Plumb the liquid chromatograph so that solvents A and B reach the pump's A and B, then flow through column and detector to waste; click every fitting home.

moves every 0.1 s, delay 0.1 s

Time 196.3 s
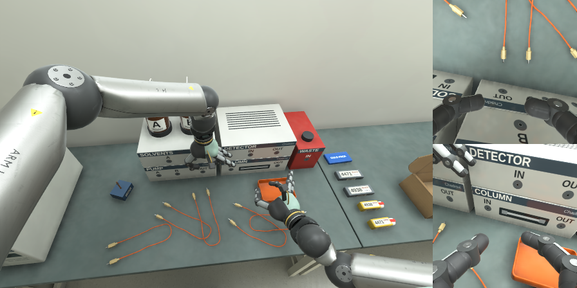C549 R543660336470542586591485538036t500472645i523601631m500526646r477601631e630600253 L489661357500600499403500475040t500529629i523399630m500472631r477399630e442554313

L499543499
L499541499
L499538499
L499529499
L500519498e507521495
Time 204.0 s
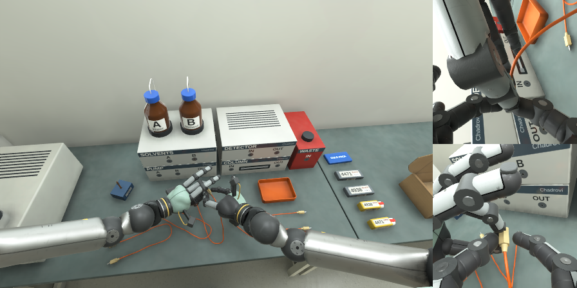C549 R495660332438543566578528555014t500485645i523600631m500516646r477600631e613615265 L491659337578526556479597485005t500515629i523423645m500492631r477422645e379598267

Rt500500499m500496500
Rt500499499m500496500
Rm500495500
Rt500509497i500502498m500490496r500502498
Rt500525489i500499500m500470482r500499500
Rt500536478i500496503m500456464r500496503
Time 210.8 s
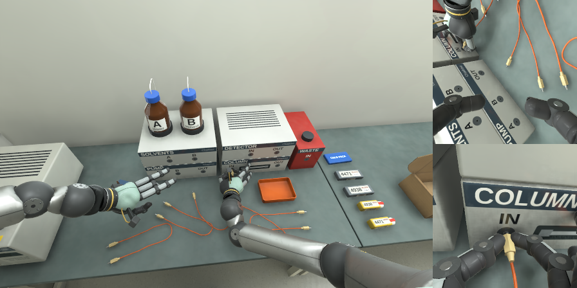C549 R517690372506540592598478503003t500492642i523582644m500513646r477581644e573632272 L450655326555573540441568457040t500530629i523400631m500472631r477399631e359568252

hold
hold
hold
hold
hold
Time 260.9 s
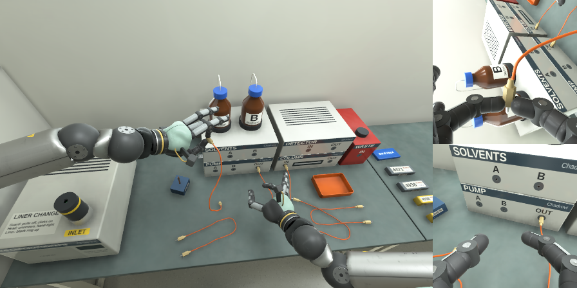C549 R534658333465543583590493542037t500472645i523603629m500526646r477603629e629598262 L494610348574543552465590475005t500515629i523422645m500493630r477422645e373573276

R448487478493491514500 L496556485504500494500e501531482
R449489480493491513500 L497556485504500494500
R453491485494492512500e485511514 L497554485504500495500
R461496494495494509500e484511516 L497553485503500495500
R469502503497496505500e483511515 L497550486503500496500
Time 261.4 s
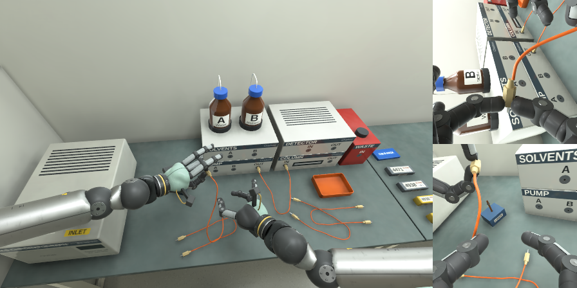C549 R505652322441541569580522555037t500472645i523603629m500526646r477603629e621606268 L491644340577531555474595482005t500515629i523422645m500493630r477422645e375595265

R481505508499498502500 L498537490503500497500
R490504507 L499523494502499498500
R496502504 L500511496
hold
hold
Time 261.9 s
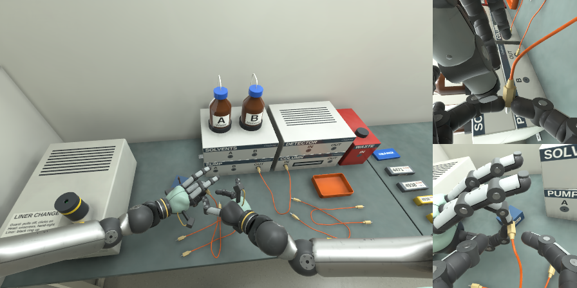C549 R497654325438541567578526557037t500472645i523603629m500526646r477603629e617608271 L491659336578526556479597485005t500515629i523422645m500493630r477422645e378601262

L500500499
hold
hold
hold
R500504503499500500500t500502500m500498500
R499509508t500504500m500495500
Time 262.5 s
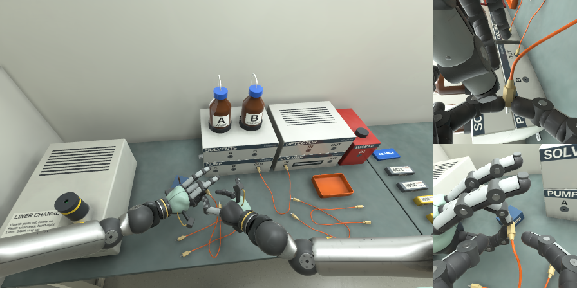C549 R497654326438541567578526557037t500472645i523603629m500526646r477603629e617608271 L490659336578526557478596485005t500515629i523422645m500493630r477422645e378601262

R496510511499500499500 L500499499
R494509511t500504500m500495500
R494505507t500504500m500495500
R495503504t500504500m500495500
Rt500504500m500495500
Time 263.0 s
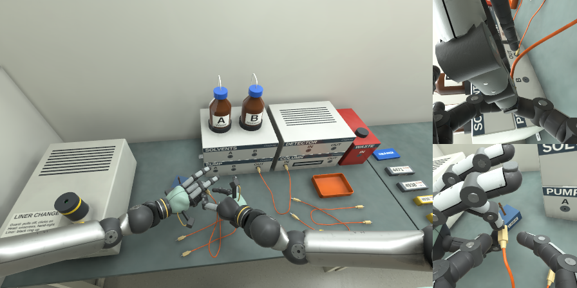C549 R495659331439543566579526556026t500477645i523603629m500520646r477603629e614610274 L490659336578526557478596485005t500515629i523422645m500493630r477422645e378601262

Rt500504500m500495500
Rt500504500m500495500
Rt500504500m500495500
Rt500504500m500495500
Rt500504500m500495500
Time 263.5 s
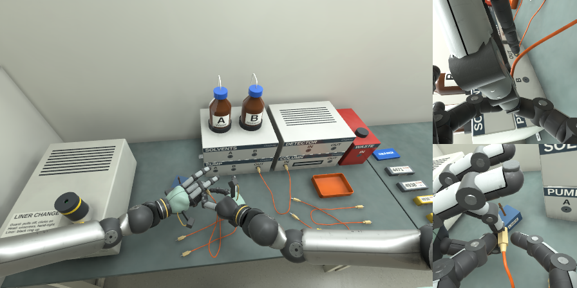C549 R494660331439543566579526556014t500482645i523603629m500513647r477603629e613610274 L490659336578526557478596485005t500515629i523422645m500493630r477422645e378601262

R500499499t500504500m500495500
Rt500500501m500499500
Rt500514494i500497503m500478488r500497503
Rt500528484i500494505m500460470r500494505
Rt500537474m500451455
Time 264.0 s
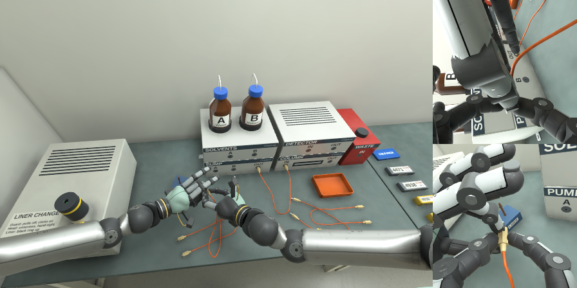C549 R494659331439543566579526556006t500485645i523602630m500509646r477602630e613610274 L490659336578526556478596485005t500515629i523422645m500493630r477422645e378601262

Rt500535475i500494505m500453457r500494505
Rt500535476i500494505m500452457r500494505
Rt500534477i500493505r500494505
Ri500493505r500493505 Lt500496498m500508495
R500499499 L499499500t500498499m500503498
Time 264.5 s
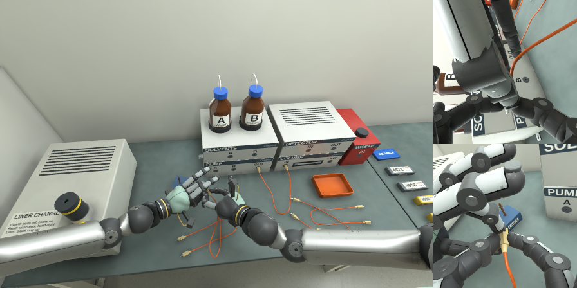C549 R494659331439543566579526556004t500487643i523591639m500509645r477592638e613610275 L491659336578526557479596485005t500515629i523422645m500492630r477422645e378601262

R500499500i500494504 L499499501t500501500m500499500
R500499500
Ri500497502r500498501 Lm500499500
Lt500502500m500499500
Lt500503500m500497500
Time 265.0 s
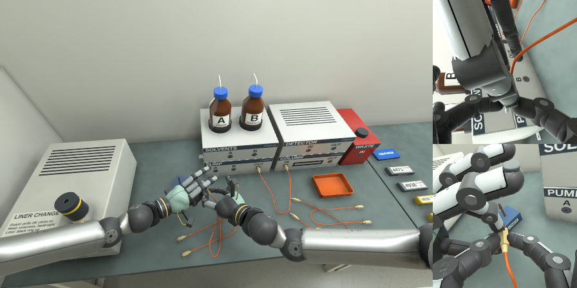C549 R494659332439543566579526556004t500487643i523586642m500509645r477588641e613610275 L490659337578526557478596485007t500516629i523422645m500491630r477422645e378601262

Rr500497502 L497498497t500507500i500494497m500492500r500494497
R500500499 L493497494t500509500i500486492m500489500r500486492
R504504503500503497500 L485495489499500500500t500511501i500486492m500487500r500481489
R509509508501506493500 L478494485498501502500t500511501i500487491m500487500r500485490
R518517516504511487500r500501499e487511502 L468494485496501506500t500507501i500487491r500489491
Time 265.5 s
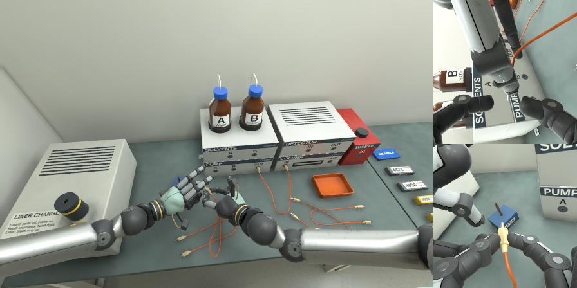C549 R495661333442544568581523554004t500487643i523586642m500509645r477585643e612611274 L485658333578528556478596484029t500526629i523410639m500479630r477407637e375599260

R527526525506516482500e477519502 L461493487493500511500t500503500i500490492r500493494
R532532530508520478500e466527500 L455494489489500516500t500500499i500493494
R535535532509522477500r500498501e455530500 L453495490487500518500
R533535531510521478500e450528500 L453496491487500518500
R530533531511518480500e449524501 L456497491487501518500i500499499r500499499
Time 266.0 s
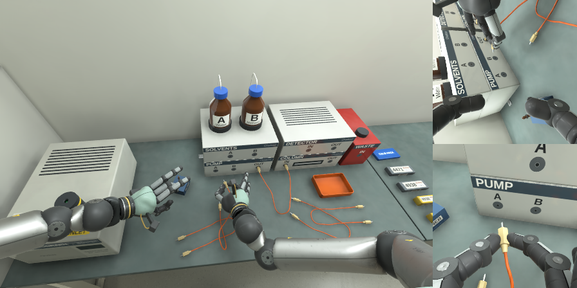C549 R514679350489547588596481522004t500487643i523586642m500509645r477584643e593624275 L460655327566559548453581466040t500530629i523398629m500472630r477398630e361577250

R522527529509514486500e457516502 L466497493490501514500
R513522527506509491500e467509504 L477497496493500510500
R506514521 L489499498496500506500
R502508513
R501504506500501500500
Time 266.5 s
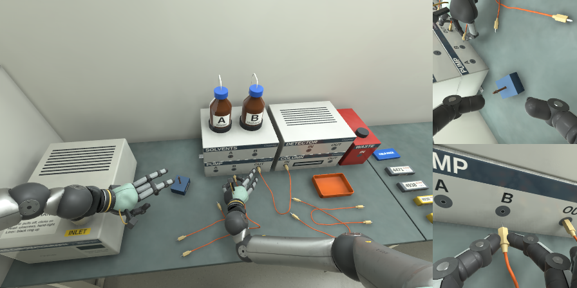C549 R521690363508538592594466506004t500487643i523586642m500509645r477583643e579629276 L449655324555573540441568457040t500530629i523398629m500472630r477397629e359571248

hold
hold
R501499500 L501499499
R501499500
hold
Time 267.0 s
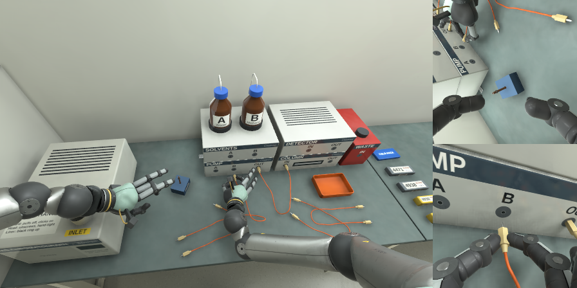C549 R520690363509538592594466506004t500487643i523586642m500509645r477583643e578629276 L449655324555573540440568457040t500530629i523398629m500472630r477397629e359571248

L502499499
hold
L502499499
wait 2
R501499503
R501499506501500500500
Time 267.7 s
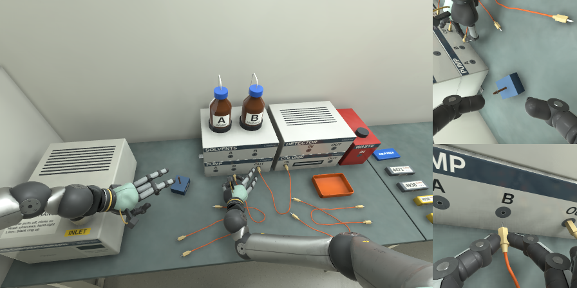C549 R520690363509538592594466506004t500487643i523586642m500509645r477583643e578629276 L449655324555573540440568457040t500530629i523398629m500472630r477397629e359571248

R501499508502501500500
R500499507502501501500
R500498507
R500498506501500500500
R500499506
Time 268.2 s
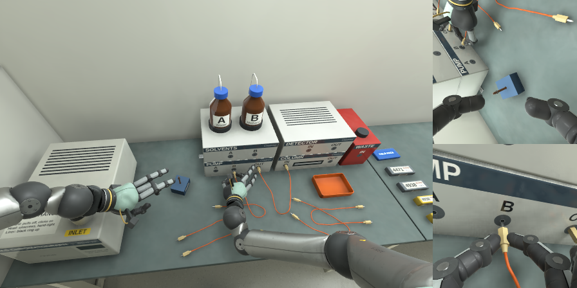C549 R520690368509536593594466504004t500487643i523586642m500509645r477583643e576629277 L449655324555573540440568457040t500530629i523398629m500472630r477397629e359571248

R500499506
R499497508
R499497510
R499498508
hold
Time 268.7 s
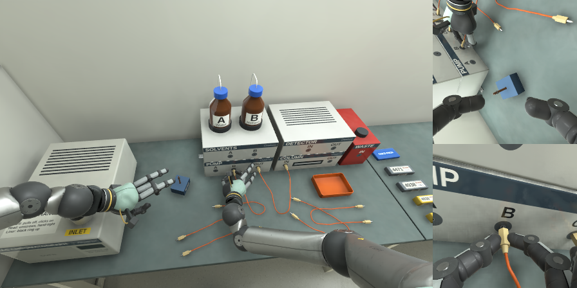C549 R520690370510536593594466504003t500488643i523586642m500509645r477583643e575629279 L449655325555573540440568457040t500530629i523398629m500472630r477397629e359571249

Rt500532479r500498501
R500497507
hold
R500498504
R501499501
R501499501
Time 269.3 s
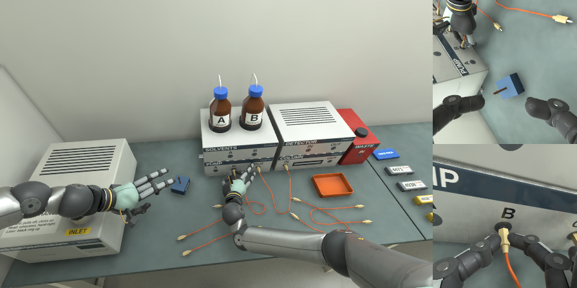C549 R520690370510536593594466504003t500488643i523586642m500509645r477581644e575629279 L449655325555573540440568457040t500530629i523398629m500472630r477397629e359571249

hold
hold
R500499501t500526485m500459470
R500499500t500509496m500484493
Rt500499500m500499500e501498504
Rm500499500
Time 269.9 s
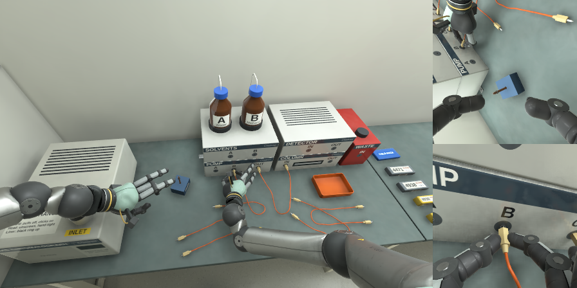C549 R520690370510536593594466504004t500487643i523586642m500510646r477581644e575629278 L449655325555573540440568457040t500530629i523398629m500472630r477397629e359571249

Rt500499500m500500499
R501499499
R502499491t500498500m500501499
R503499483t500498500
R503500486
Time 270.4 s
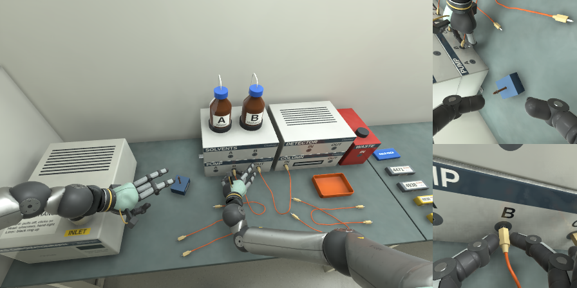C549 R520689368509536593594466504010t500485643i523586642m500512646r477581644e576629278 L449655324555573540440568457040t500530629i523398629m500472630r477397629e359571248

Ri500504497m500502500r500505497
Rt500498501i500509494m500504501r500512493
Ri500509493r500516489
Rt500498502i500514489m500500501r500517487
R500499499t500502501m500496500
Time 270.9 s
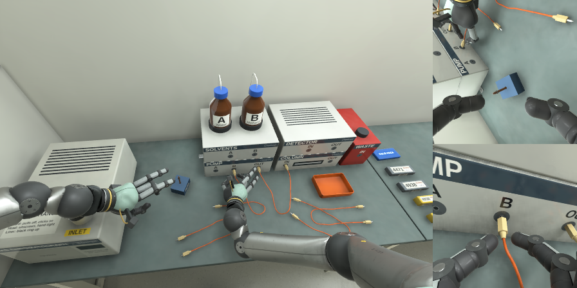C549 R521690365509536593594466504015t500483644i523594637m500516646r477594636e577629276 L449655324555573540440568457040t500530629i523398629m500472630r477397629e359571248

Rt500503501
R500499500t500505500m500495500
R501499500t500505500m500496500
Rt500505500m500496500
Rt500505500m500495500
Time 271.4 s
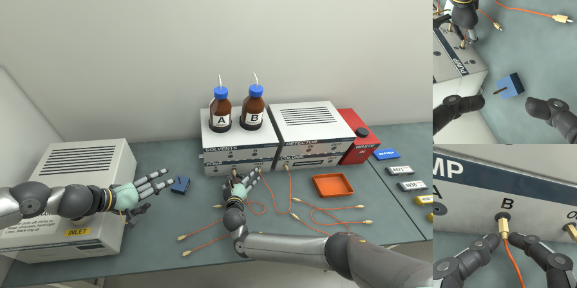C549 R520690366509536593594466504007t500486645i523601631m500510647r477599633e576629277 L449655324555573540440568457040t500530629i523398629m500472630r477397629e359571248

Rt500505500m500495500
Rt500505498i500501499m500492497r500503497
Rt500514493i500499501m500479489r500501499
Rt500522488i500496504m500467480r500498502
Rt500524487i500493505m500466478r500495504
Ri500492506r500494504
R501499501i500494505r500494504
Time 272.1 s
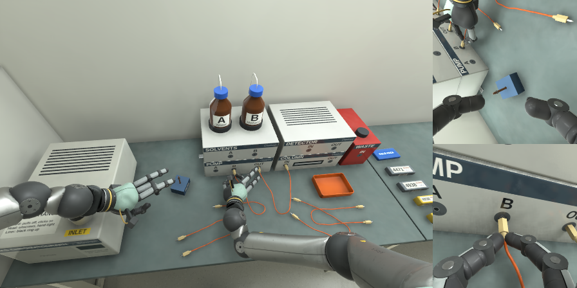C549 R520690365509536593594466504000t500490645i523595635m500507647r477595636e576629277 L449655324555573540440568457040t500530629i523398629m500472630r477397629e359571248

R500499503i500493504r500495503
R500498506i500494504r500493504
R500497508i500498502r500493504
R501496511t500522488r500493504
R501495514r500494503
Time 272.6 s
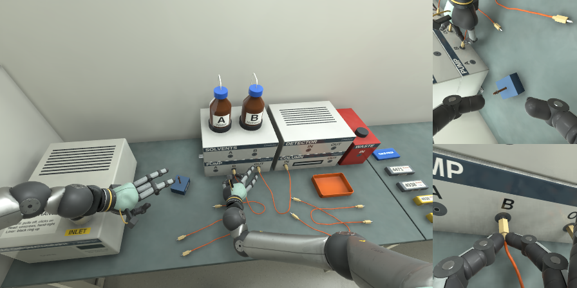C549 R520690367509536593594466504000t500490645i523585643m500508646r477586641e576629277 L449654325555573540440568457040t500530629i523398629m500472630r477397629e359571249

R501495516i500501499r500495502
R501495517i500498501
R500495517i500497502r500497501
R500494519i500496502
R501494520e497494510
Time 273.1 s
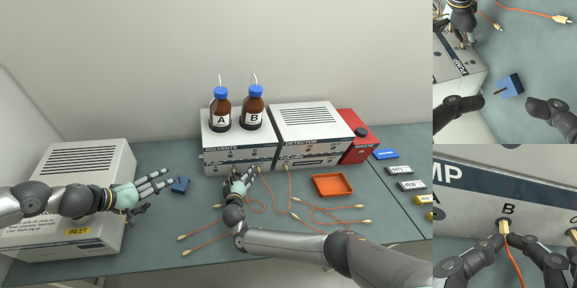C549 R520689369509537592594465504000t500491644i523586641m500509646r477579644e575629279 L449654325555573540440568457040t500530629i523398629m500472630r477397629e359571250

R501494520
R501495516i500498501
R502497509i500497501
R502498503
R502499499
